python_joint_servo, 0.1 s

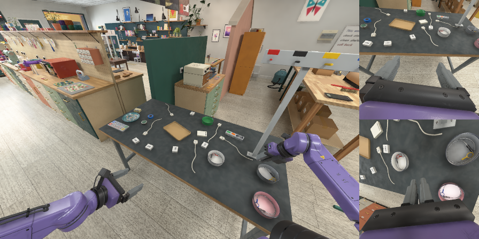R joints 128 128 66 115 52 101 -1, 348 -553 222, 39 12 -91, -58 -74 -34, 12. L joints 121 60 38 135 9 16 68, 452 76 230, 49 -69 -53, -84 -53 -9, 94. Torso joints 781. Base. Camera 132 -29 752, 76 -27 -59, -34 -94 0
right.servo_j([2.228, 2.237, 1.153, 2.013, 0.907, 1.762, -0.009])
right.gripper.move(0.012)
left.servo_j([2.108, 1.040, 0.665, 2.355, 0.156, 0.280, 1.186])
left.gripper.move(0.094)
torso.move(0.781)
base.move(0.000, 0.000, 0.000)

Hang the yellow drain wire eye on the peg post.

right.servo_j([2.221, 2.210, 1.136, 1.928, 0.871, 1.795, 0.109])
